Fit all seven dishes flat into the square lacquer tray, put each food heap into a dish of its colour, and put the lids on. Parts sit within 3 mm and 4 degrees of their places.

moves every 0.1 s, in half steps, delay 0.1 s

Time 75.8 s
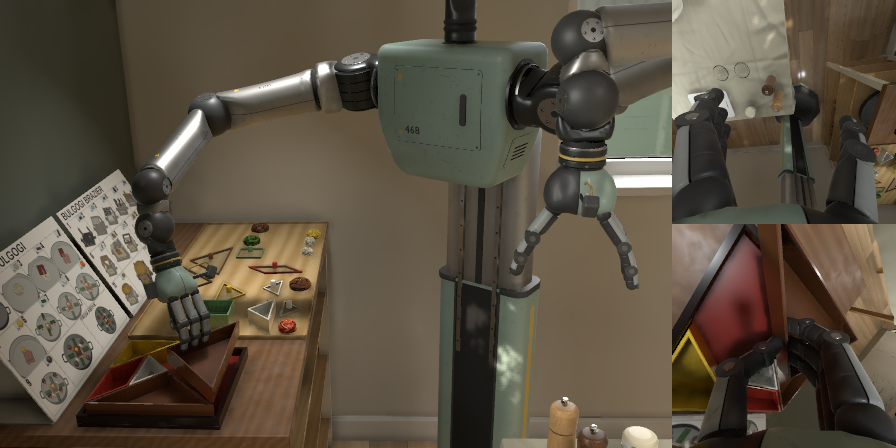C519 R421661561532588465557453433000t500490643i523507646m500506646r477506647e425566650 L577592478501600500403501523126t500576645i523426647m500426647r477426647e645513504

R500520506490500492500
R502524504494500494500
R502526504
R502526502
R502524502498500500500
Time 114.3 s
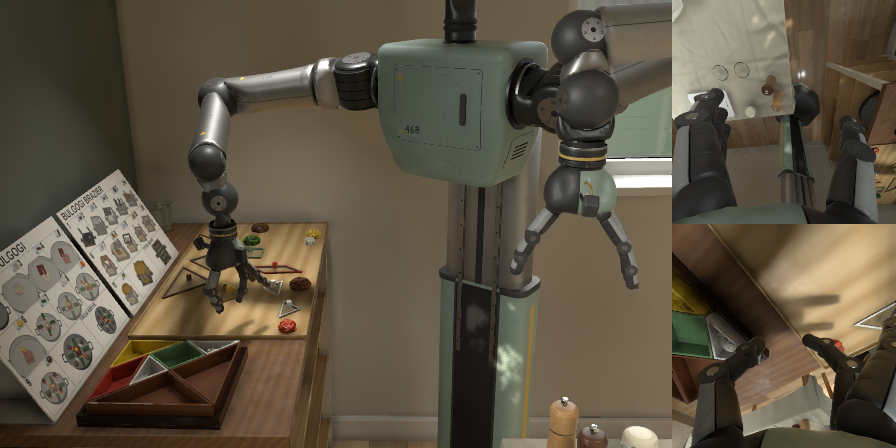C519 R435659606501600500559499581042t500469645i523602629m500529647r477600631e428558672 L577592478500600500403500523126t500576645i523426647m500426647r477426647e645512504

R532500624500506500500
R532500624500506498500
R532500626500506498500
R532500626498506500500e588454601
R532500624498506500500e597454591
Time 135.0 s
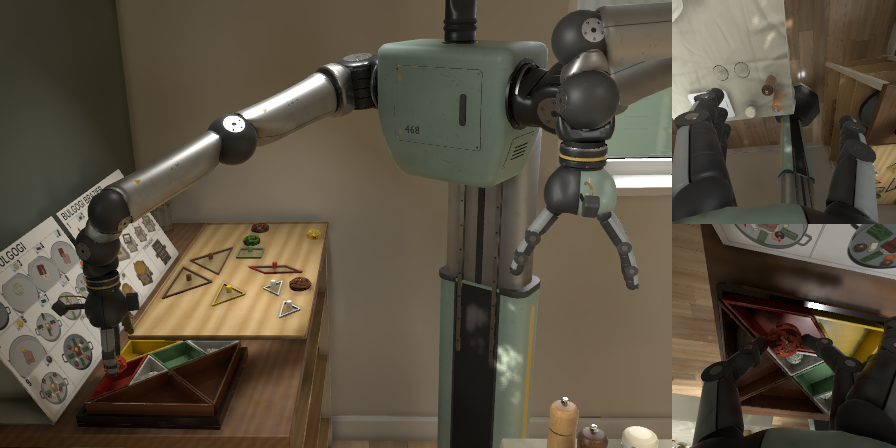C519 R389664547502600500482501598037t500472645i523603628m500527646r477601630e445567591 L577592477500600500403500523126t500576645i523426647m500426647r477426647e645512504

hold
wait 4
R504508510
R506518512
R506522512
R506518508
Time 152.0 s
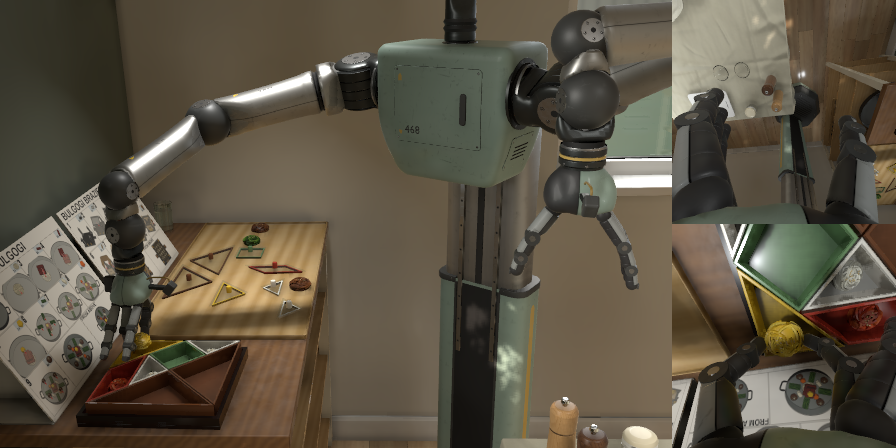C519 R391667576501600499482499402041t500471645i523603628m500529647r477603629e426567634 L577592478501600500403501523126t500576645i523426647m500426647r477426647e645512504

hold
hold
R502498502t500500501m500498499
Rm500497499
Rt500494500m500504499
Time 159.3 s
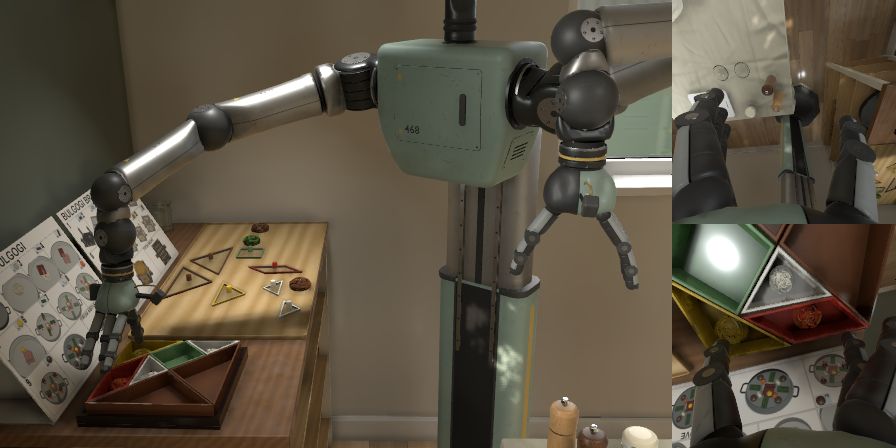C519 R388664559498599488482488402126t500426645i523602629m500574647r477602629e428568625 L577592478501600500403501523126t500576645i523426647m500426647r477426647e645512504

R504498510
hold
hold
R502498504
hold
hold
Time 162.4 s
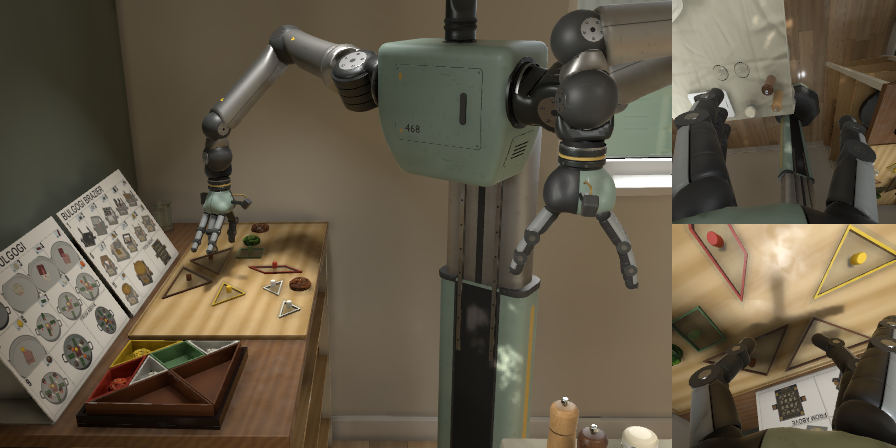C519 R417657702499600497459497409066t500457645i523601630m500540646r477602630e469531720 L577592478501600500403501523126t500576645i523426647m500426647r477426647e644512504

R528500628502506500500
R528500626502506500500
R526500628502504500500
R526500624502504500500e510510508
R524508612502504500500e502520506
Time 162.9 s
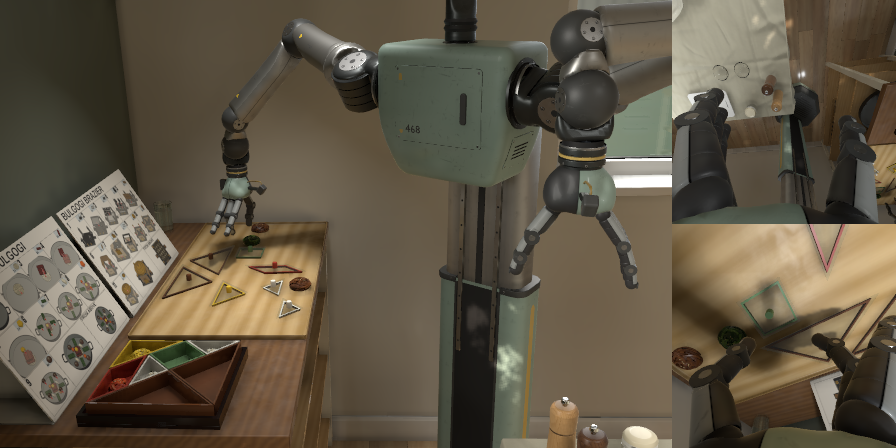C519 R424657737500600499455499411066t500457645i523601630m500540646r477602630e475530723 L577592478501600500403501523126t500576645i523426647m500426647r477426647e644512504

R520518598502502500500e494532504
R513526568502502500500
R509530540502502500500
R504526518
R502516504
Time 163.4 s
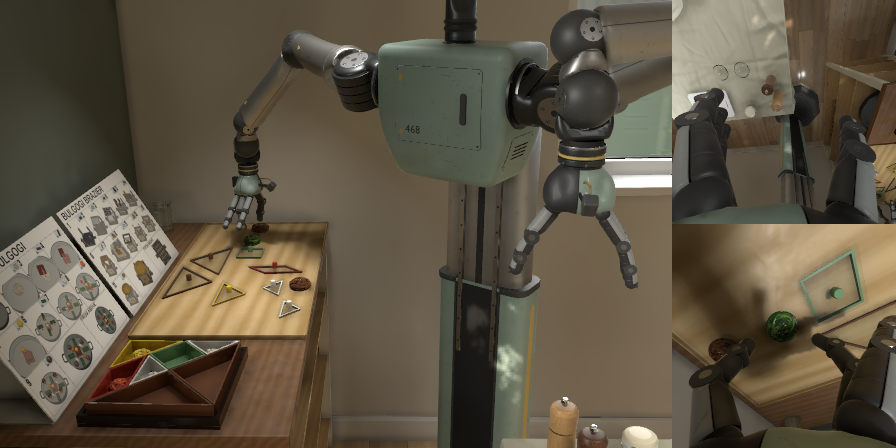C519 R428663756500600499453499412066t500457645i523601630m500540646r477602630e473537723 L577592478501600500403501523126t500576645i523426647m500426647r477426647e644512504

R502510500
R504504500
R504500500
hold
hold
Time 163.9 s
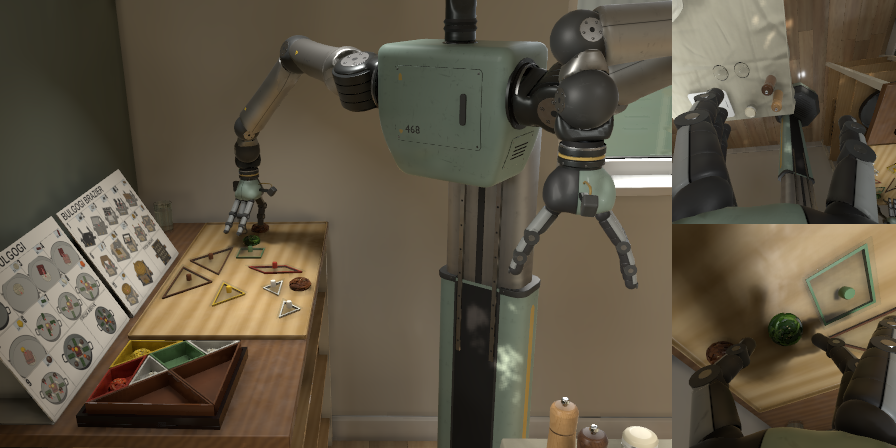C519 R428666757500600500453500412066t500457645i523601630m500540646r477602630e472539723 L577592478501600500403501523126t500576645i523426647m500426647r477426647e644512504

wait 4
R502498498
hold
hold
hold
R496508502
R490520504502498500500
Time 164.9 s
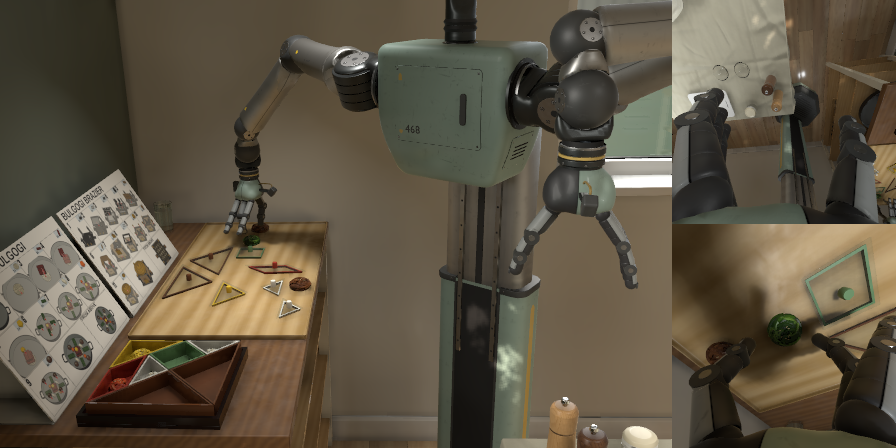C519 R428666757500600500453500412066t500457645i523601630m500540646r477602630e472539723 L577592478501600500403501523126t500576645i523426647m500426647r477426647e644512504

R490530502
R494534500
R498528502
R500518502
R504510500
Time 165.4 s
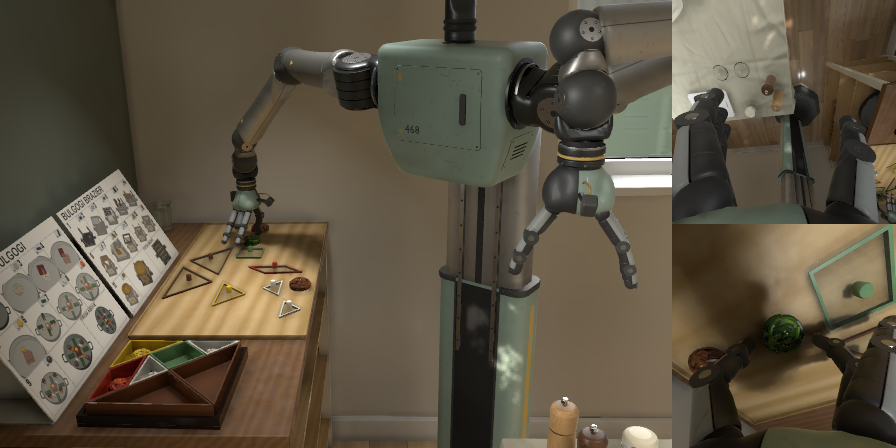C519 R426675757500600500453500412066t500457645i523601630m500540646r477602630e468546722 L577592478501600500403501523126t500576645i523426647m500426647r477426647e644512504

R504508500e506514502
Re512514506
R502502500
hold
hold
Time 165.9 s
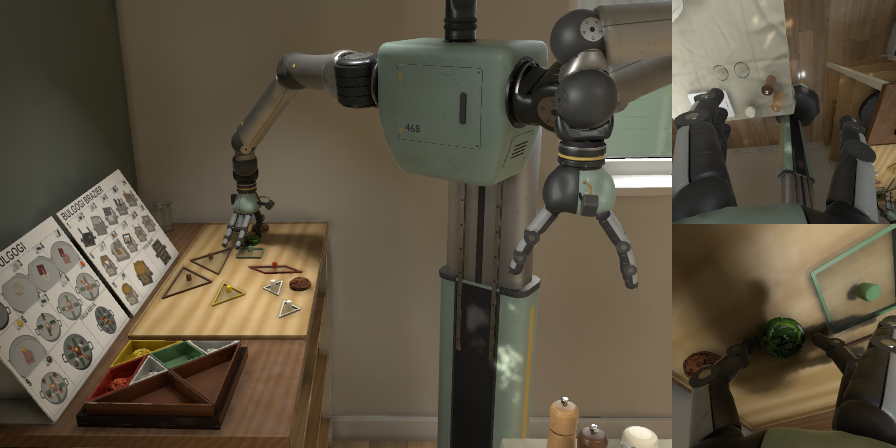C519 R426677757500600500453500412066t500457645i523601630m500540646r477602630e469550722 L577592478501600500403501523126t500576645i523426647m500426647r477426647e644512503

hold
hold
Rt500510500i500503497m500491500r500502498
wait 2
Rr500503497
Rt500505499m500496500
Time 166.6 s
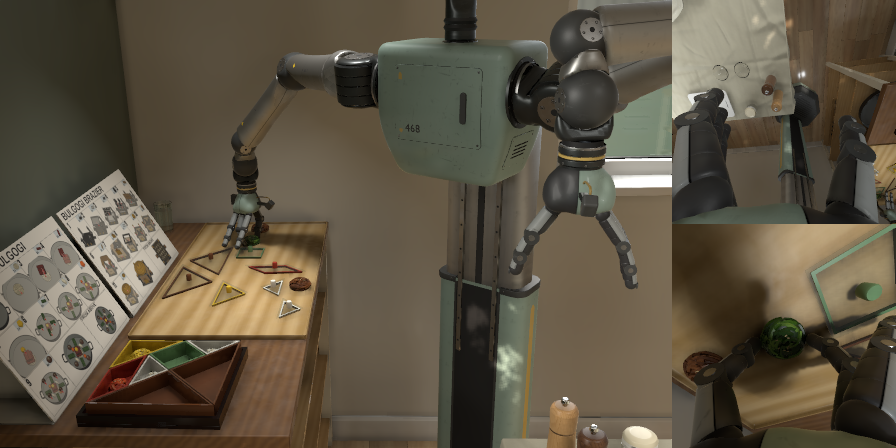C519 R426677757500600500453500412051t500465645i523602630m500534647r477602630e469550722 L577592478501600500403501523126t500576645i523426647m500426647r477426647e644512503

Rt500507499m500494500
Rt500509498m500491500
Rt500510498m500489499
Rt500510498m500487498
Rm500485497
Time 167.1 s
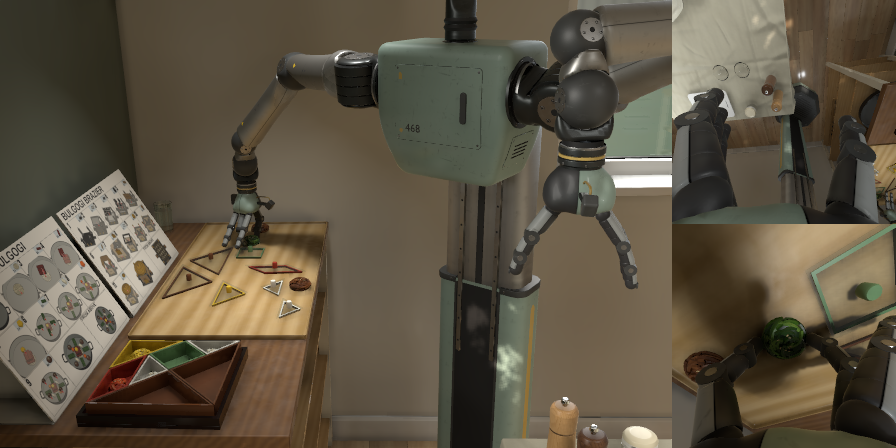C519 R426677757500600500453500412049t500467645i523602630m500533647r477602630e469550722 L577592478501600500403501523126t500576645i523426647m500426647r477426647e644512503

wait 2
R502478500
R504454498
R506432490498500500500
R504422474
R499434434500498500500
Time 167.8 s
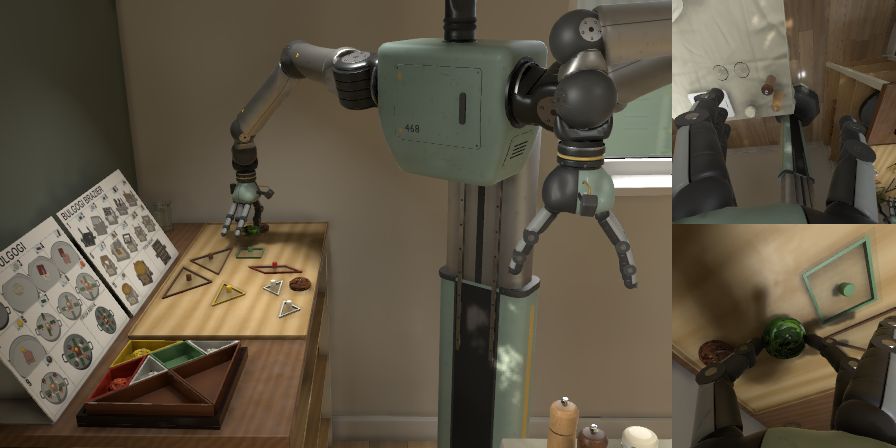C519 R426666756500600500453500412049t500467645i523602630m500533647r477602630e472543724 L577592478501600500403501523126t500576645i523426647m500426647r477426647e644512503

R494458392500496500500
R492478370498494500500
R492492372498494500500
R492498370498492500500
R494500372498492500500
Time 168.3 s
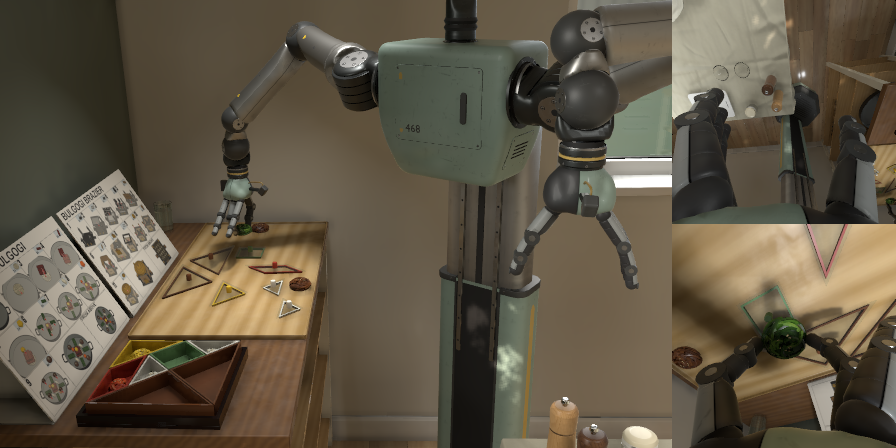C519 R424657725500600500458500409049t500467645i523602630m500533647r477602629e476531724 L577592478501600500403501523126t500576645i523426647m500426647r477426647e644512503

R494498370498492500500
R494498368500492500500e464518485
R494498370500492500500e460526483
R492496370498490500500
R492496370498490500500
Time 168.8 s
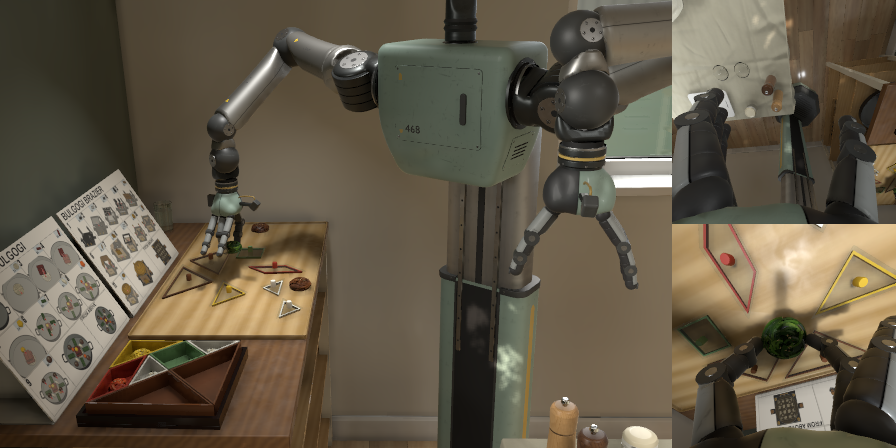C519 R421657686500600500466500406049t500467645i523602629m500533647r477603629e465536719 L577592478501600500403501523126t500576645i523426647m500426647r477426647e644512504

R494498376500490500500
R494498372498490500500
R492498372498490500500
R492496370500490500500
R492496374500492500500
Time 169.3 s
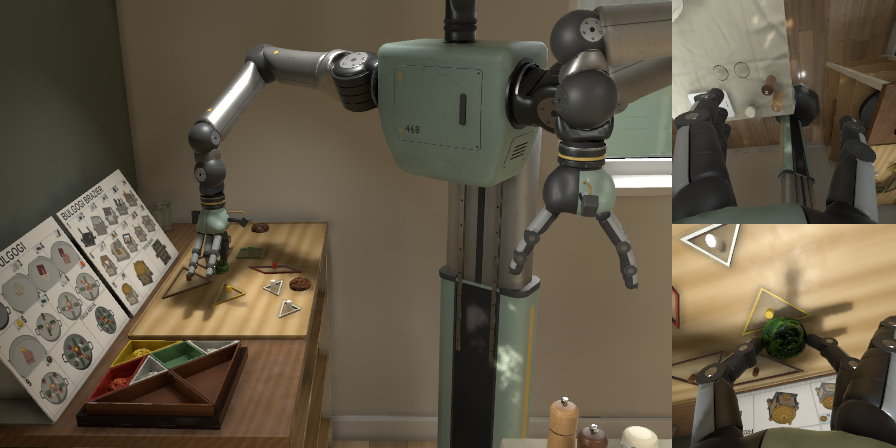C519 R419657654500600499474499403049t500467645i523602629m500533647r477603629e451543709 L577592478501600500403501523126t500576645i523426647m500426647r477426647e644512504

R492498372500492500500
R494498372500490500500
R494496372500490500500
R492496372500492502500e448532391
R492498372500492502500
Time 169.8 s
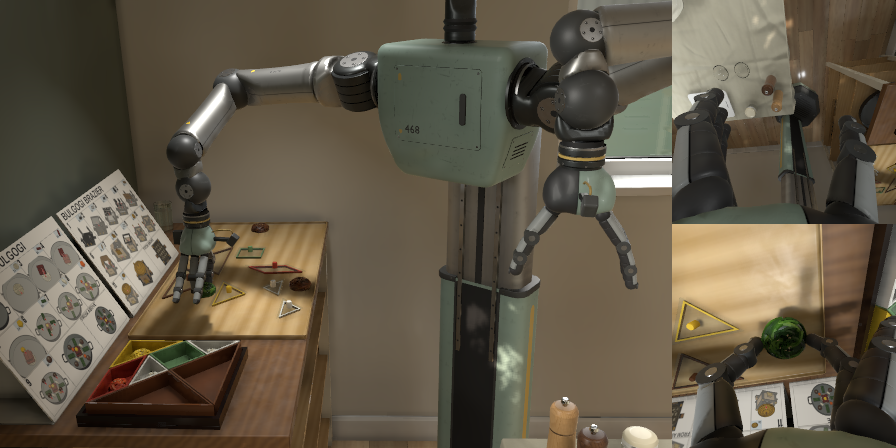C519 R416657614501600500483500401049t500467645i523603629m500533647r477603629e430557679 L577592478501600500403501523126t500576645i523426647m500426647r477426647e645512504

R492496374500492502500
R494498370500492500500
R494498376500494500500
R494502386498494502500e490502382
R493508404e496494394
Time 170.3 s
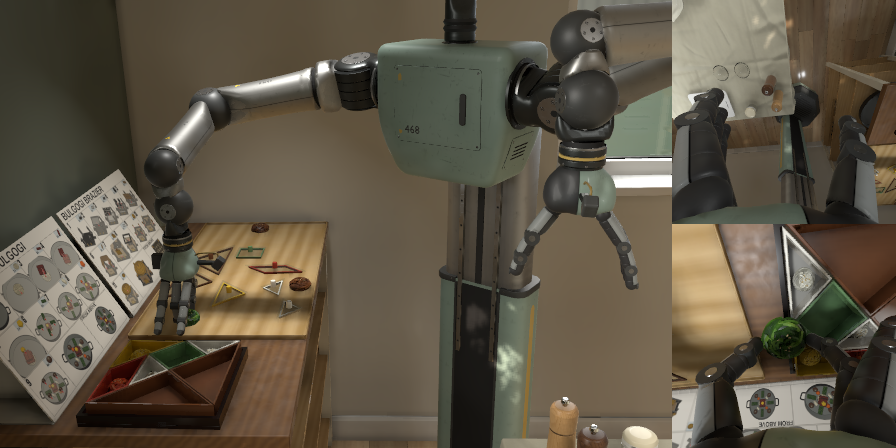C519 R413658580501600500490500401049t500467645i523603629m500533647r477603629e424562647 L577592477501600500403501523126t500576645i523426647m500426647r477426647e645512504

R495514430500498502500
R499518454
R500518478
R500516494
R500510500
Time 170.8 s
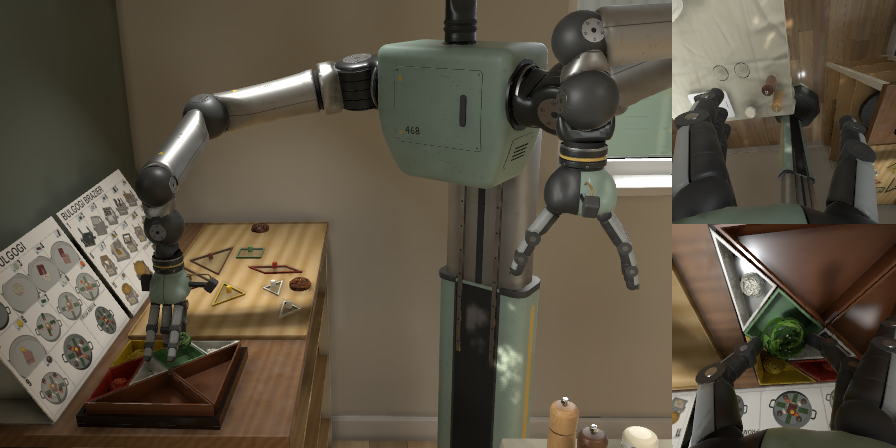C519 R413662568501600500490500400049t500467645i523603629m500533647r477603629e425563634 L577592477500600500403500523126t500576645i523426647m500426647r477426647e645513504

R500504502
R500502502
hold
hold
hold
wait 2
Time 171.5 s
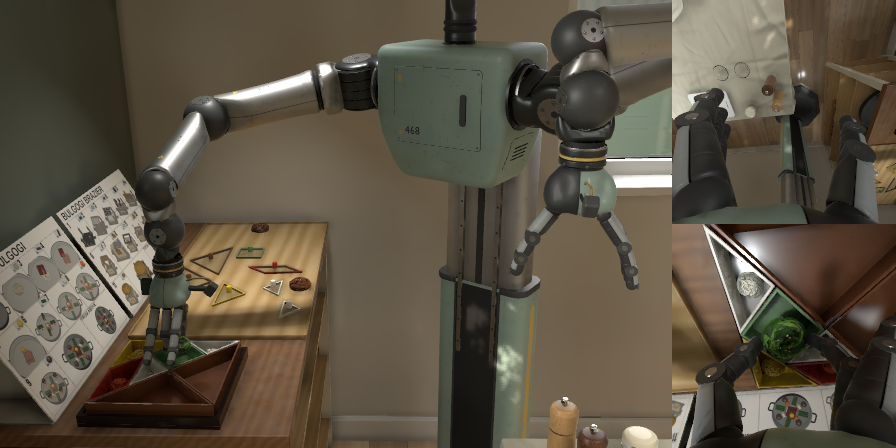C519 R412664567501600500490500400049t500467645i523603629m500533647r477603629e425564634 L577592478501600500403501523126t500576645i523426647m500426647r477426647e645513504

R500498504
hold
hold
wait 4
R500508504
R500516506500498500500
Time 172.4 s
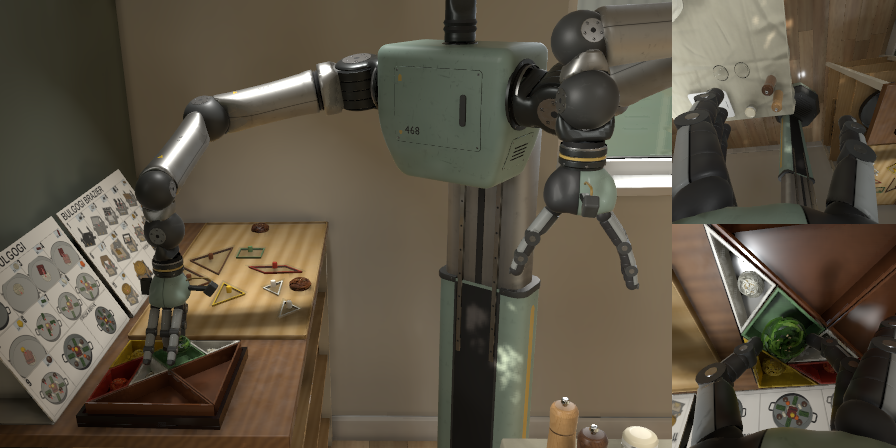C519 R412664568501600500490500400049t500467645i523603629m500533647r477603629e425565634 L577592478501600500403500523126t500576645i523426647m500426647r477426647e645513504

R500518504
R500516502
R500510504
R500506504
hold
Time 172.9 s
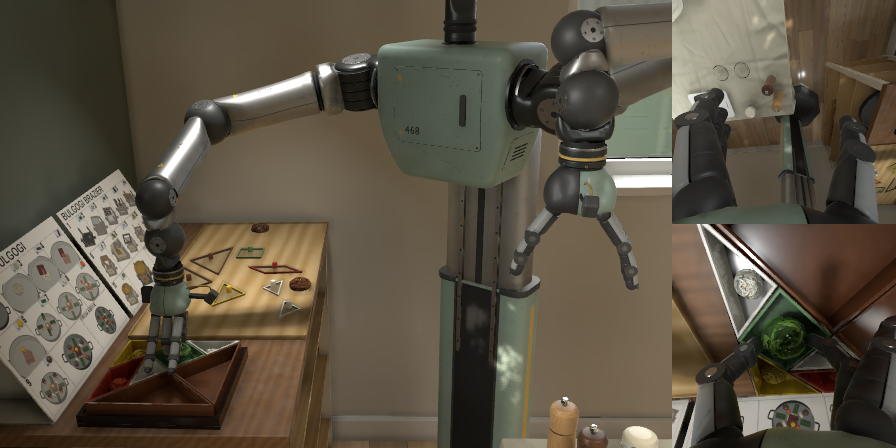C519 R412668568501600500491500400049t500467645i523603629m500533647r477603629e426566633 L577592477501600500403501523126t500576645i523426647m500426647r477426647e645513504

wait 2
Rt500489500m500506500
Rt500483499m500509500
Rt500479498m500511500
Rt500493500m500504500
Rt500501500m500498499
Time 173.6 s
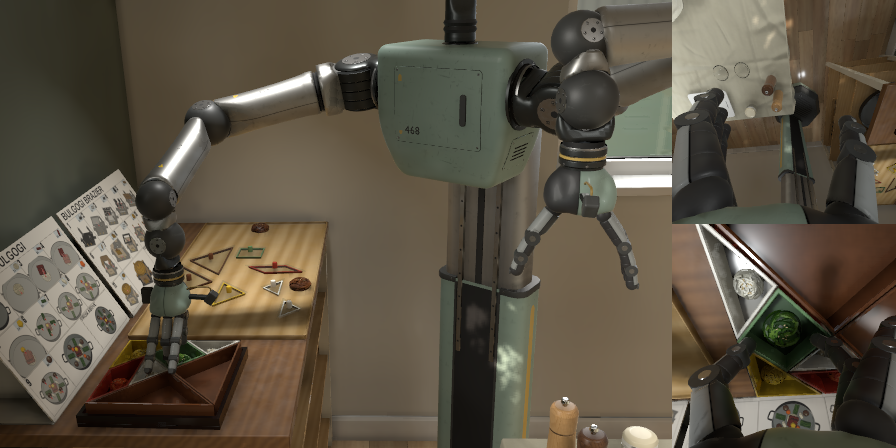C519 R412669568501600500491500400067t500456644i523603629m500541647r477603629e426567633 L577592478501600500403500523126t500576645i523426647m500426647r477426647e645513504

Rt500507501m500493499
Rm500495500
Rm500498501
Rm500501500
hold
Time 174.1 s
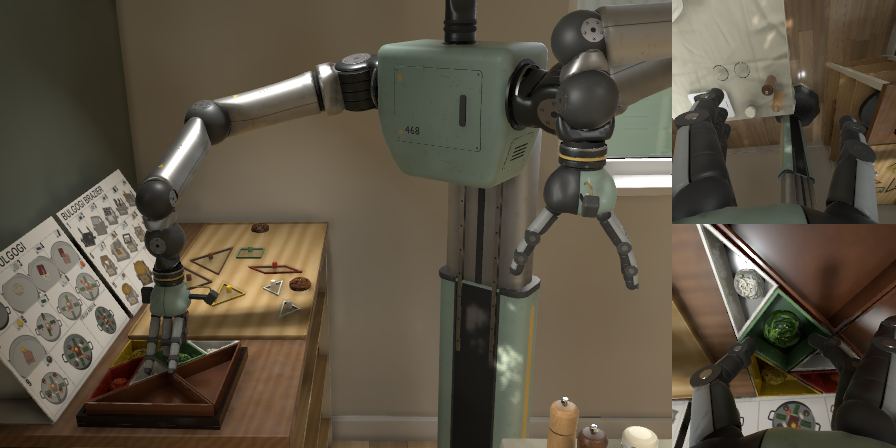C519 R412669568501600500491500400059t500461645i523603629m500537647r477603629e426567633 L577592478501600500403500523126t500576645i523426647m500426647r477426647e645513504

hold
hold
R502480504t500499500i500501499m500502500r500500499
R506460512t500495500m500505500
R521456538498498500500r500501499
R537466567500494498500i500501499r500504497
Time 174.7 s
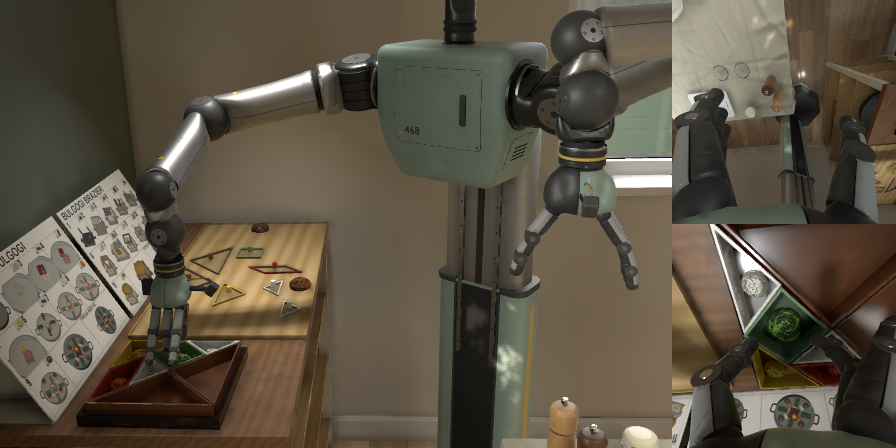C519 R414662572500600499492499400065t500458645i523602629m500541647r477600632e424564639 L577593477501600500403500523126t500576645i523426647m500426647r477426647e645513504

R549480593500492498500
R558490605500490500500r500501498e502482596
R562498609500490498500
R562498609500488498500
R562500609500488498500r500501500
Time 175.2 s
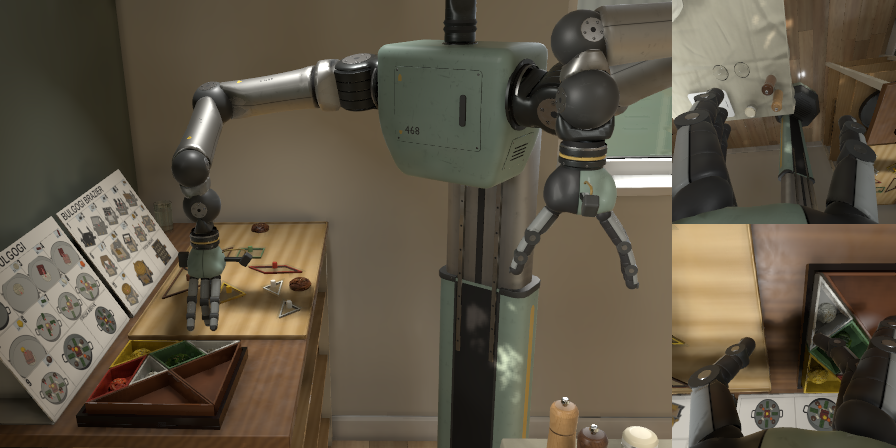C519 R429659599500600499502499400068t500456645i523602630m500542647r477602629e426560667 L577592478501600500403500523126t500576645i523426647m500426647r477426647e645513504

R562500609500488498500r500499501
R560500609500486500500r500500501
R560498609500486500500
R560498607500488498500
R560500607500488498500
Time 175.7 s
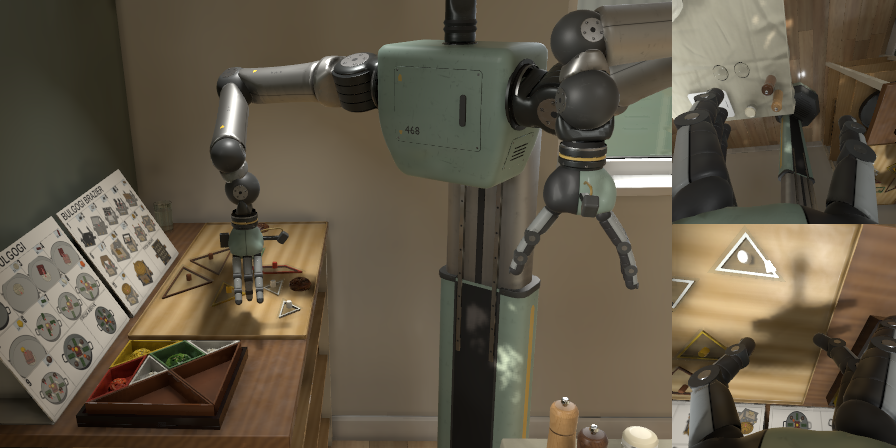C519 R445659629500600499515499401068t500456645i523602630m500542647r477603629e438553694 L577592478501600500403500523126t500576645i523426647m500426647r477426647e645513504

R560500607500488500500
R564500611500488500500
R562500607500488500500e585446579
R558502603500490500500
R549510589500492500500
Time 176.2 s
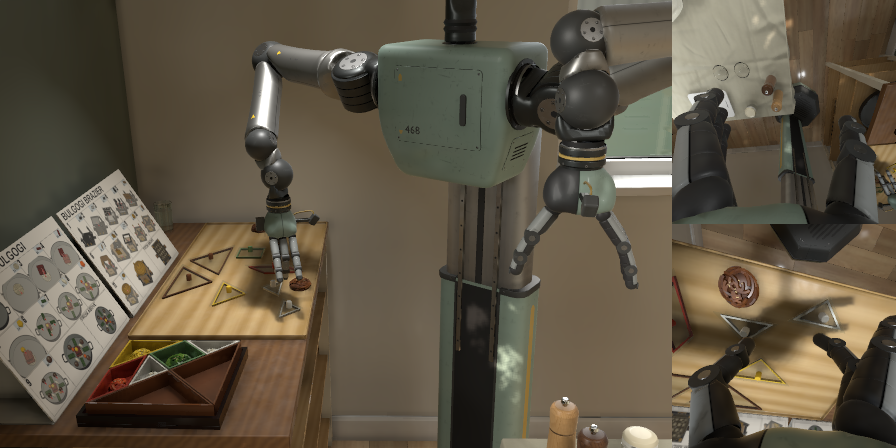C519 R462660659500600500526500403068t500456645i523602630m500542647r477603629e460539716 L577592478500600500403500523126t500576645i523426647m500426647r477426647e644512504

R541518575
R529524554500496500500e532486518
R518526532e512502508
R508522516e498508500
R504516506
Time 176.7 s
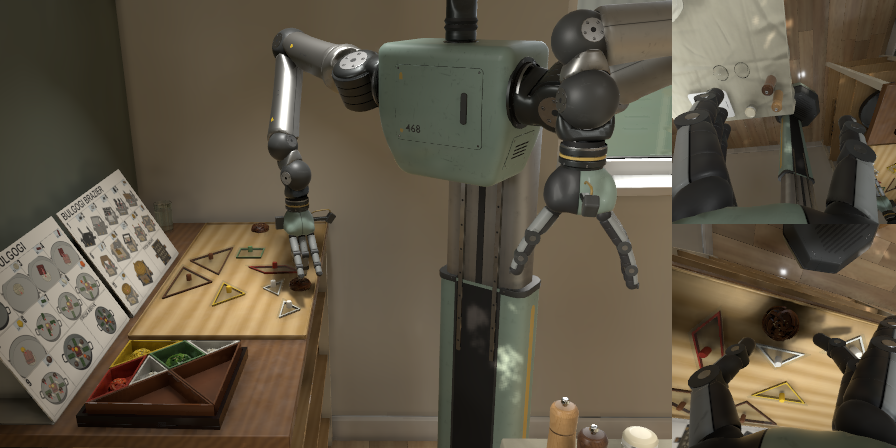C519 R469666671500600500529500404068t500456645i523602630m500542647r477603629e467535720 L577592478501600500403501523126t500576645i523426647m500426647r477426647e644512503

R502510502
R502506502
hold
hold
hold
R498516504
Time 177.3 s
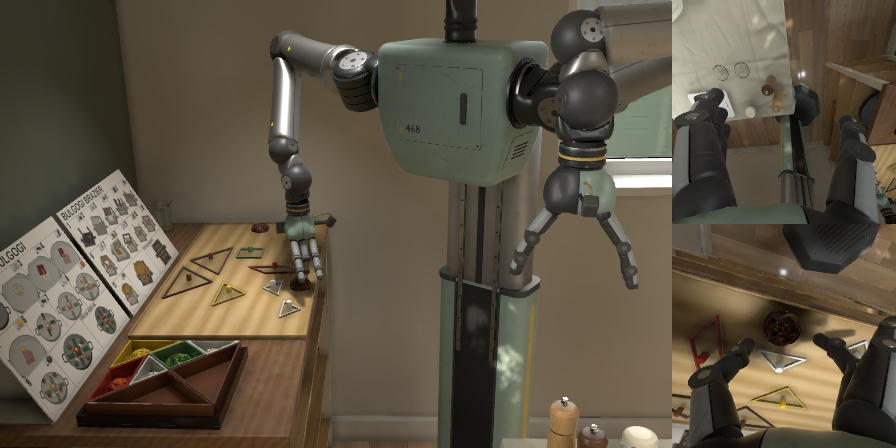C519 R469668671500600500529500404068t500456645i523602630m500542647r477603629e466536719 L577592478501600500403501523126t500576645i523426647m500426647r477426647e644512503

R496532506
R496534504e458516473
R500530504e453514467
R502524502e466514475
R502514500500500500500e480510484
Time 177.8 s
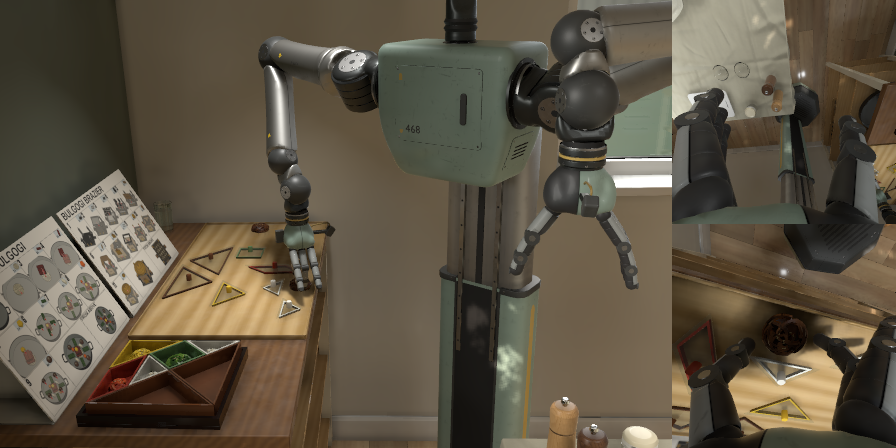C519 R468675672500600500529499404068t500456645i523602630m500542647r477603629e457540714 L577592478501600500403501523126t500576645i523426647m500426647r477426647e644512504

R502506502
R502502502
R502500502
hold
hold
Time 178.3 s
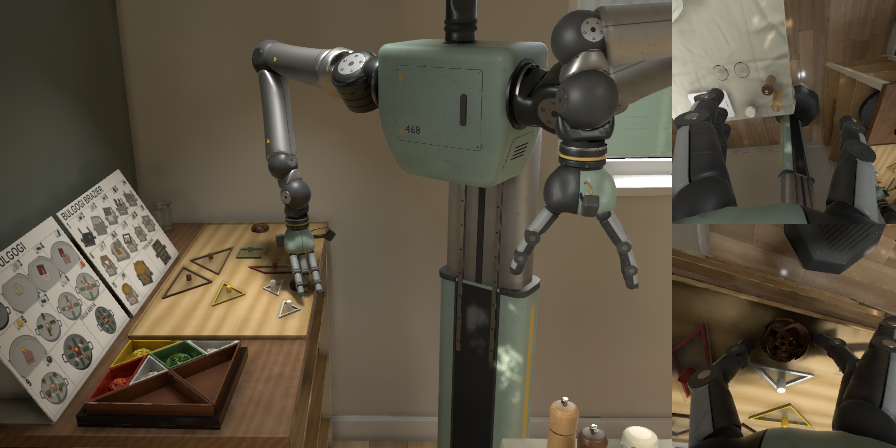C519 R468678672500600500529499404068t500456645i523602630m500542647r477603629e455541712 L577592478501600500403501523126t500576645i523426647m500426647r477426647e644512504

Rt500509500i500502498m500491500r500501499
hold
Rt500508500
hold
Rt500504500m500496500
Rt500506499m500495499
Rt500508499m500493499
Rt500509498m500491498
Rt500509498m500489498
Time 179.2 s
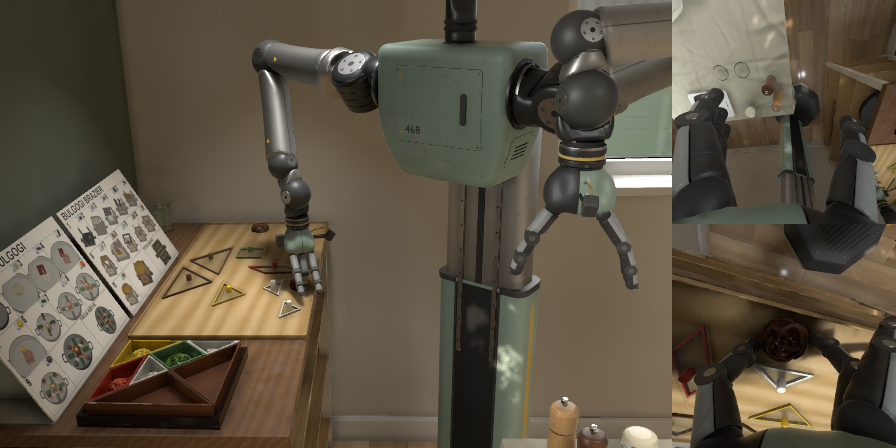C519 R468678672500600500529499404052t500465645i523602630m500535647r477604628e455541712 L577592478501600500403501523126t500576645i523426647m500426647r477426647e644512504

Rt500509498m500487497
hold
hold
R502476500
R502452498
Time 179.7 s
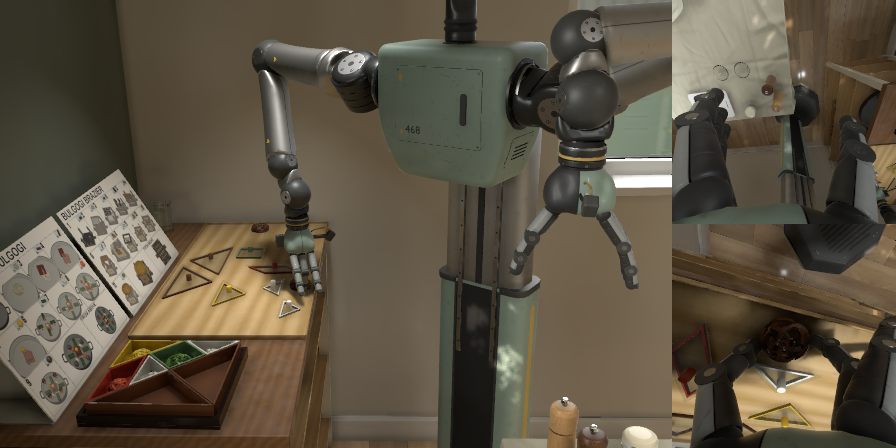C519 R468678672500600500529499404051t500466645i523602630m500535647r477604628e455541712 L577592478501600500403501523126t500576645i523426647m500426647r477426647e644512504

R500430492500498500500
R494418478500494500500
R477434440500486500500
R460460403500480500500e450540473
R450482383500476500500e419574449
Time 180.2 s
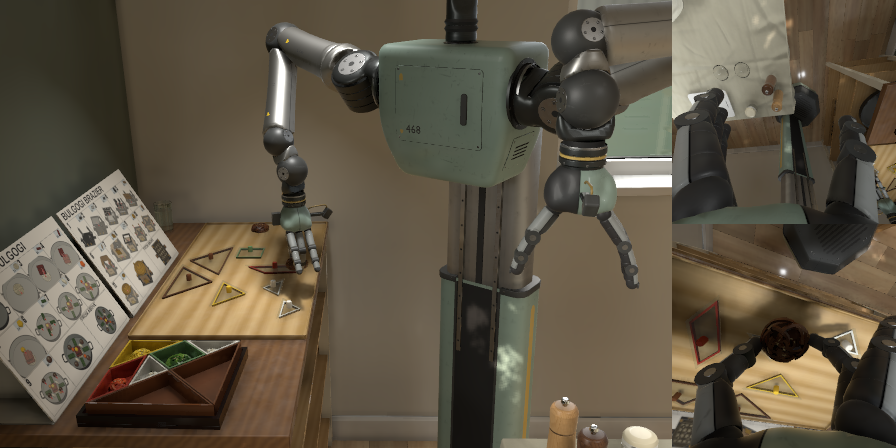C519 R466660666500600500534500406051t500466645i523602630m500535647r477604628e462532716 L578592478500600500403500523126t500576645i523426647m500426647r477426647e644512504

R446496379500474500500
R448502381500470500500
R454500383500468500500
R454498383500466500500
R454498383500466502500
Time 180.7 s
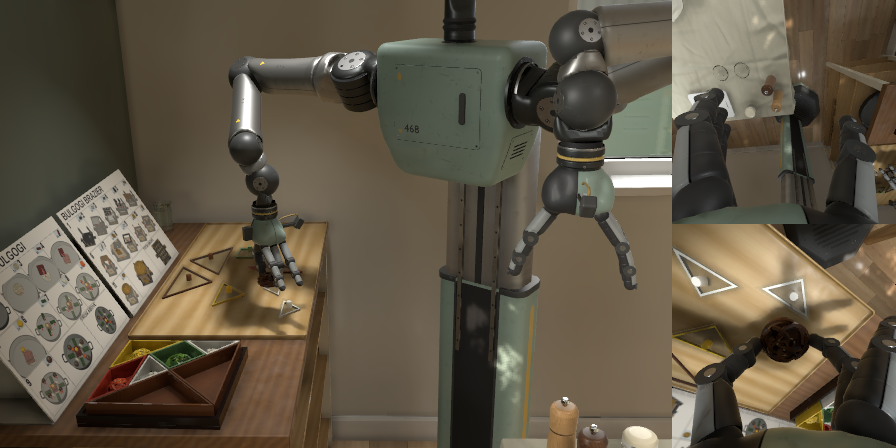C519 R451658632501600499558499418051t500466645i523602630m500535647r477604628e439552696 L577592478501600500403501524126t500576645i523426647m500426647r477426647e644512503

R452498381500464502500
R450500381500464500500
R448500379498464500500e468528386
R452500383500464502500e472506384
R450498381500464502500e478490376
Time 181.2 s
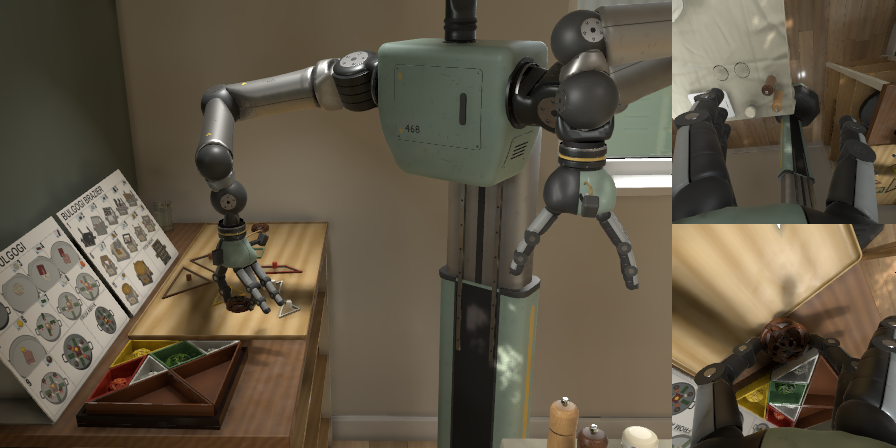C519 R437658599502600500581498442051t500466645i523602630m500535647r477604628e427563667 L577593478501600500403501523126t500576645i523426647m500426647r477426647e645512504

R450496383500466502500e488486380
R450496381498466502500e498492380
R450498385500470502500
R450498383500472502500
R450498383498474502500
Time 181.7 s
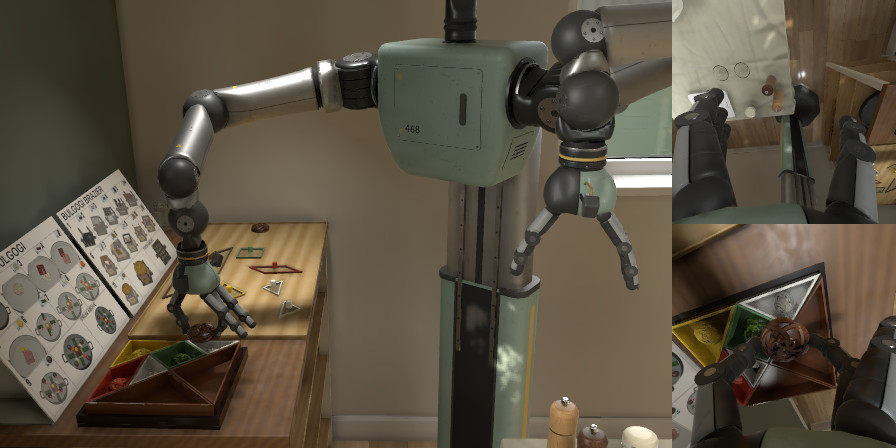C519 R422658562503600500597498474051t500466645i523602630m500535647r477604628e426562626 L577592478501600500403501523126t500576645i523426647m500426647r477426647e645512504

R456502397498478502500e538490377
R461508413500484502500e550488379
R467512433500490502500
R479518456498494502500
R490520480
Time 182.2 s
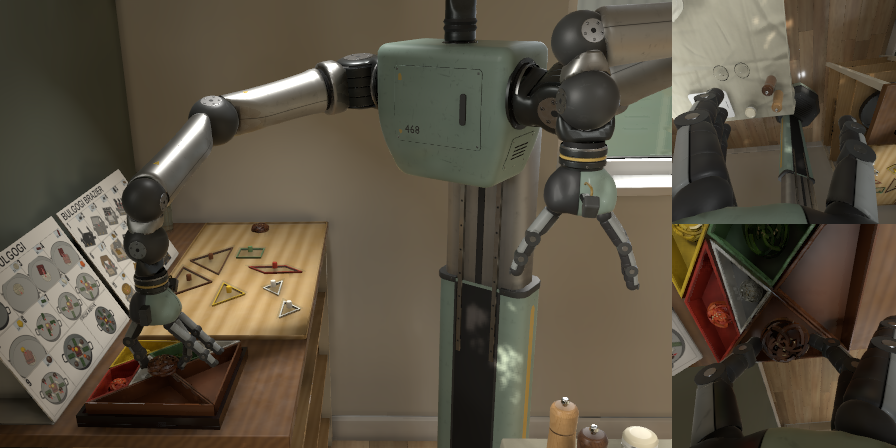C519 R412661537503600501599497490051t500466645i523602630m500535647r477604628e438562598 L577593477501600500403500523126t500576645i523426647m500426647r477426647e645512504

R494514496
R498510502
R502506504
hold
hold
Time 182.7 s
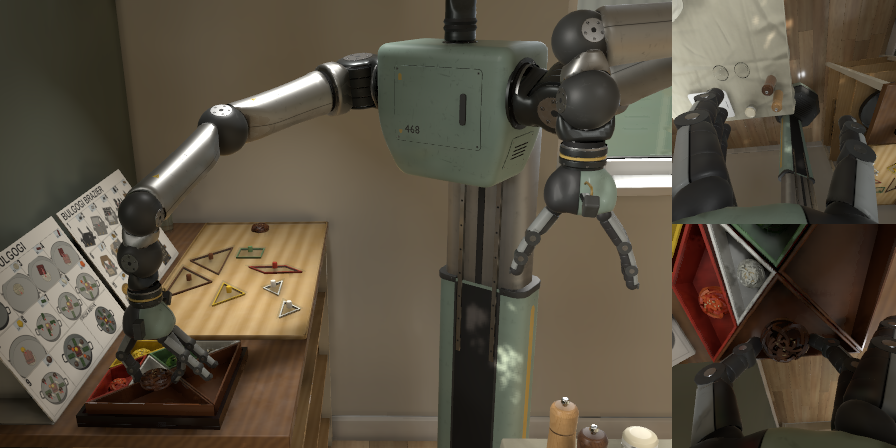C519 R411665535503600500600497491051t500466645i523602630m500535647r477604628e440563596 L577592478500600500403500523126t500576645i523426647m500426647r477426647e645512504

hold
R500498504
hold
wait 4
R502498506
hold
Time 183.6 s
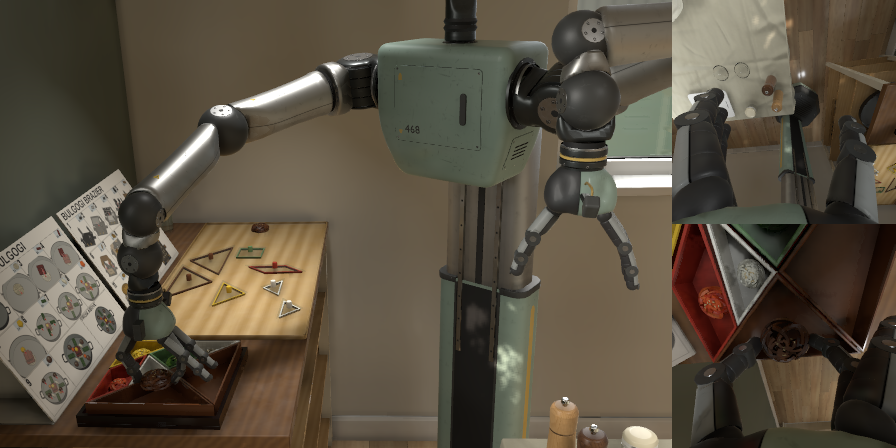C519 R411665535503600500600497491051t500466645i523602630m500535647r477604628e440564596 L577592477500600500403500523126t500576645i523426647m500426647r477426647e645512504

hold
hold
R502510506500498500500
R502520508
R502524506
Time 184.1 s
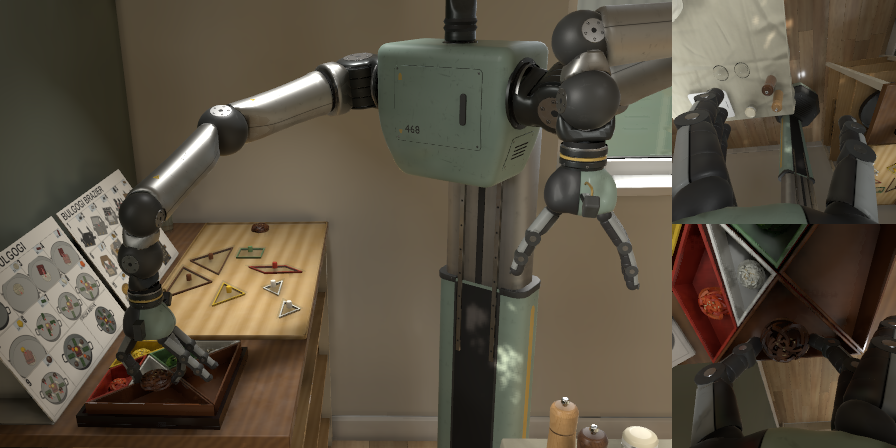C519 R411667536503600500600497491051t500466645i523602630m500535647r477604628e440565596 L577592477500600500403500523126t500576645i523426647m500426647r477426647e645512504

R500522504
R502516504
R502508504
hold
hold
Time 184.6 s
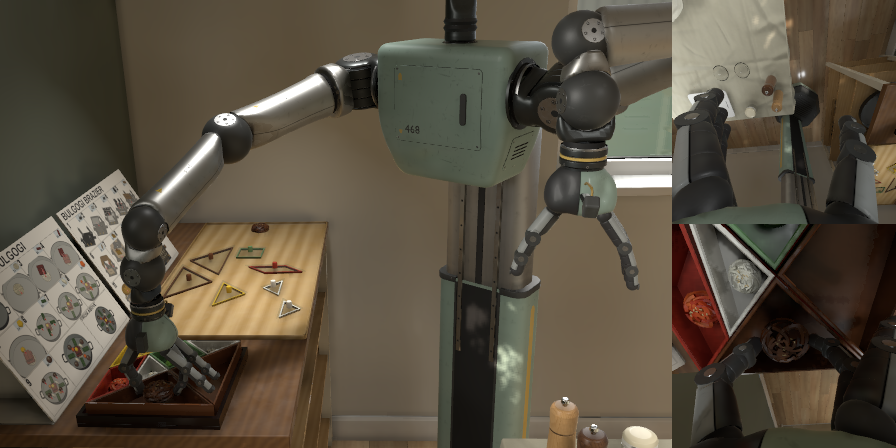C519 R411672536503600500600497491051t500466645i523602630m500535647r477604628e442568594 L577592477500600500403500523126t500576645i523426647m500426647r477426647e645512504

hold
R500498504t500489500m500506500
Rt500483499m500509500
Rt500479498m500511500
Rt500493500m500504500
Rt500504501m500498500
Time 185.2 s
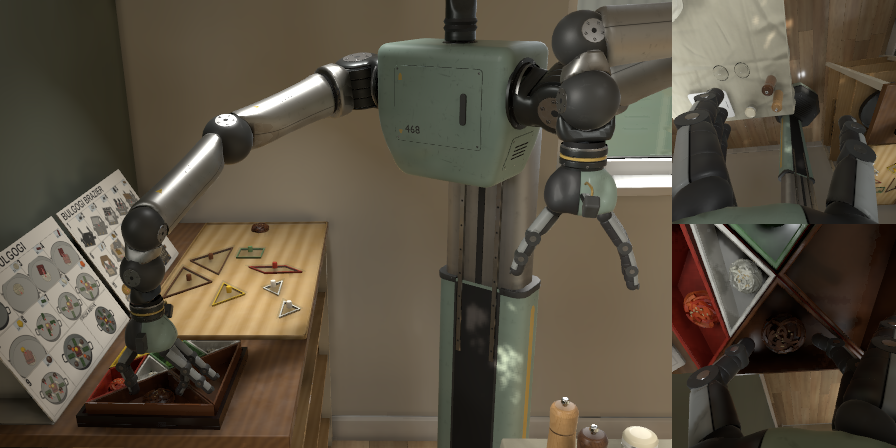C519 R411672536503600500600497491076t500450644i523602630m500544647r477604628e442568594 L577592477500600500403500523126t500576645i523426647m500426647r477426647e645512504

Rt500513501m500496500
Rt500509501m500496500
Rt500504500m500498500
hold
hold
